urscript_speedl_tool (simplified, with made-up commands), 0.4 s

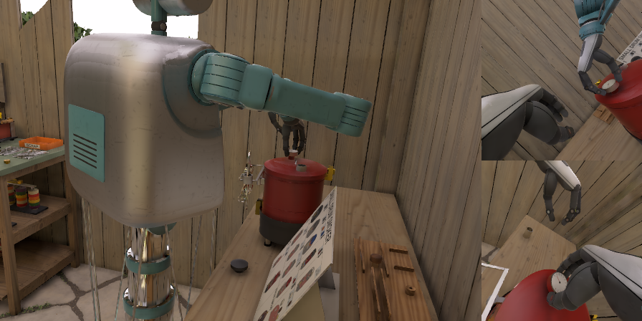R 187 308 1238, 1 100 -1, 62 0 78, 38, tips 15 20 124, 22 73 125, 4 73 125. L 186 267 1391, 43 87 -25, -75 50 43, 21, tips 15 -29 125, 21 -64 125, 4 -65 125. Base. Camera 1401, 2 27 96, 100 -6 0

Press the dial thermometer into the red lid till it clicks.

right: speedl(in_tool([0.000, 0.000, 0.000, 0.00, 0.00, 0.03]), a=5)
right: rq_move(197)
right: set_thumb([0.002, 0.024, -0.005])
right: set_index([-0.003, -0.009, -0.002])
right: set_middle([0.000, 0.000, -0.002])
left: speedl(in_tool([0.000, 0.000, 0.000, 0.00, 0.00, 0.00]), a=5)
left: rq_move(199)
left: set_thumb([0.000, 0.000, 0.000])
left: set_index([0.000, 0.000, 0.000])
left: set_middle([0.000, 0.000, 0.000])
set_base([0.000, 0.000, 0.000])
